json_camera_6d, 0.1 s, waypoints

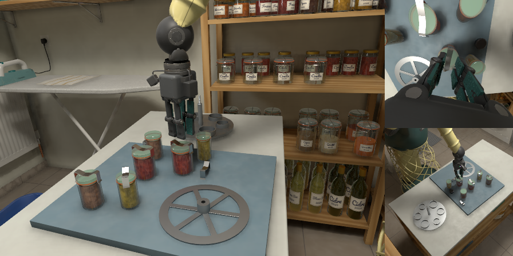R -28 2 713, 5 93 37, 64 -32 70, 23. Base. Camera 410, -6 -93 -37
{"arm": {"position": [-0.028, 0.002, 0.713], "rotation": [-0.763, -0.206, 0.612, 0.644, -0.315, 0.697], "gripper": 0.023}, "base": [0.000, 0.000, 0.000]}

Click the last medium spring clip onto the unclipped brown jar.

{"arm": {"position": [-0.022, -0.013, 0.705], "rotation": [-0.666, -0.247, 0.703, 0.744, -0.285, 0.605], "gripper": 0.021}, "base": [0.000, 0.000, 0.000]}
